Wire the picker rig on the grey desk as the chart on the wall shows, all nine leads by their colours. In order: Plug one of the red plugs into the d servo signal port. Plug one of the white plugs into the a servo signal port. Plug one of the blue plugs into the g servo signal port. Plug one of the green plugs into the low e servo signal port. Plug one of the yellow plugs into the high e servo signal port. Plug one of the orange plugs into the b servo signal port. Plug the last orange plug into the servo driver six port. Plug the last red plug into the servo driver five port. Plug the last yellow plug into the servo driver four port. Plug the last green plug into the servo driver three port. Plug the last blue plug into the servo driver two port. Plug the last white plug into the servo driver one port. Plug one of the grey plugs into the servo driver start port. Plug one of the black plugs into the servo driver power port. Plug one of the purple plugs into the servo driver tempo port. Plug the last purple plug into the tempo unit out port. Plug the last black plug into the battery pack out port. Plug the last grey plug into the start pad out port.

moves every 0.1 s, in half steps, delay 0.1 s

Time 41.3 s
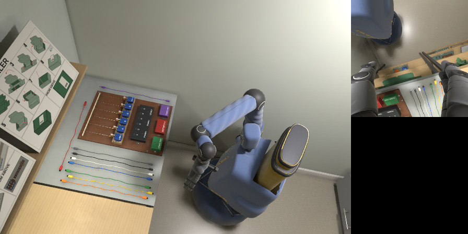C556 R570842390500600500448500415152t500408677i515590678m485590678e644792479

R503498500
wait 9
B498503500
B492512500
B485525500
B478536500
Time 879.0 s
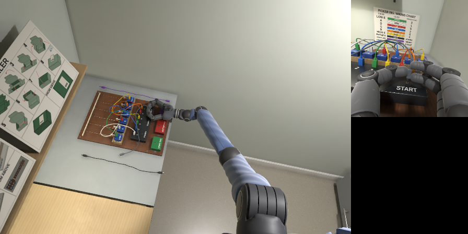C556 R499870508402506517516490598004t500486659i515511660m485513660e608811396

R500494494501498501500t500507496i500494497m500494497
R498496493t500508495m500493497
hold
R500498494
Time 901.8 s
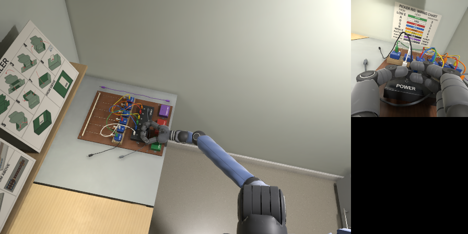C556 R493871465403515518515482597004t500485659i515511660m485512660e639824363

hold
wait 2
R500498497
R499500499
R497500500
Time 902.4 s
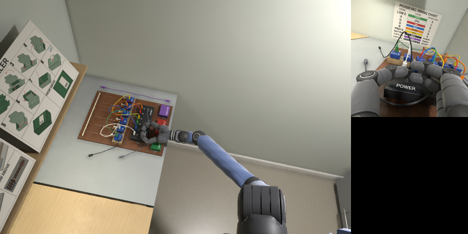C556 R493871465403515518515482597004t500485659i515511660m485512660e639824363

R496500499
R496500499
R499500499
R499500499
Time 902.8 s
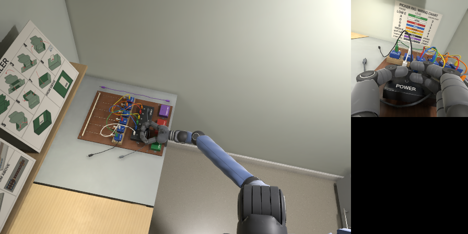C556 R492872466403515518515482597004t500485659i515511660m485512660e638824363

R501496499
Rt500507496i500495497m500494497
hold
hold
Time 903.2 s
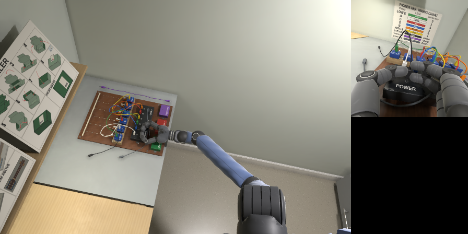C556 R492872466403515518515482597004t500485659i515511660m485512660e638824363

Ri500495498
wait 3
R503498497499500501500
hold
Rt500508496i500494497
R503500497m500493497
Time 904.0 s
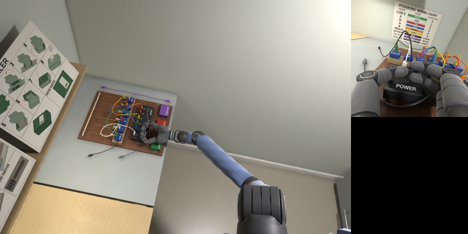C556 R492872466403514518515483597004t500485659i515511660m485512660e638824363

R501500499
R501500499500500503500t500509495
R501502499i500493497m500492496
Rt500510494i500492496m500491496
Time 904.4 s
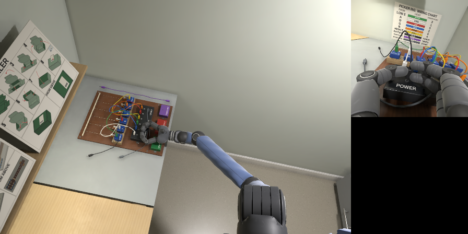C556 R492872466402513518515483597003t500485659i515511660m485512660e637824363

R503504497501500501500
hold
hold
R501504499
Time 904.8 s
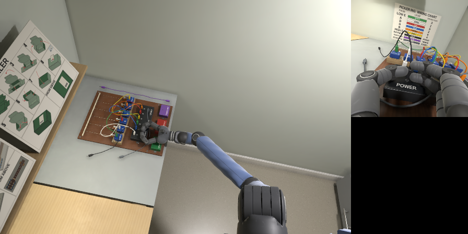C556 R492872465402512518515482597003t500485659i515511660m485511660e637824363

R501506499t500515491i500489494m500488493
R503508497499500499500t500517489i500487492m500486492
R503512497
R504514498500500497500i500486492
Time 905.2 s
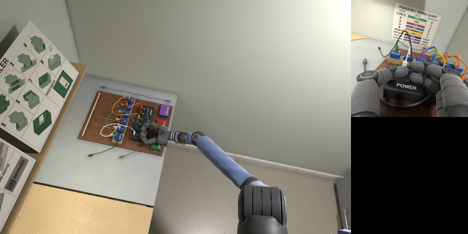C556 R492872465402513518515482597003t500486659i515511660m485512660e637824363

R504516498t500517489m500485492
R504518498498500496500
R504520498
R504522498
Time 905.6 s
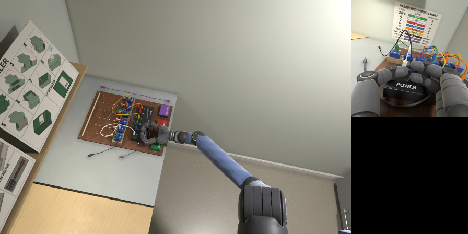C556 R492873466403514517515482597003t500485659i515511660m485511660e637824364

R506524497
hold
hold
R504520498
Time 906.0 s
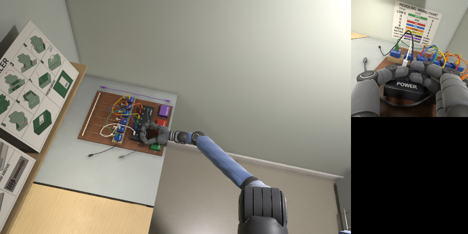C556 R492873465403514517515483597003t500485659i515511660m485511661e637824364

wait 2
R503514497t500516490i500487493m500487493
R503508497t500515490i500488493
R501504499t500515491i500488494m500488493
R501500499501500501500t500514491
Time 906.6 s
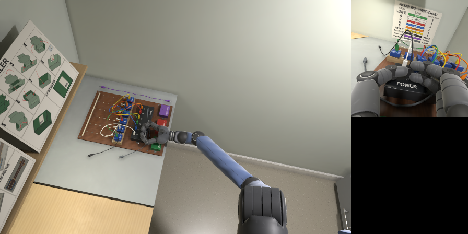C556 R492873465403515518515483597003t500485659i515511660m485511661e637824363

Ri500489494
R500500500
Rm500489494
R501500501
Rt500514492
hold
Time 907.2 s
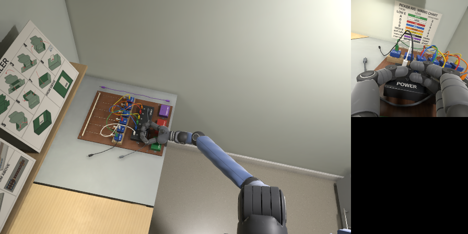C556 R492873466403514518515483597003t500485659i515511660m485511661e637824363

hold
R500500500497498500500t500517489i500487493m500486492
R501500499496498502500t500518488i500486492
R501502499496498502500
R501504499496500502500m500485491
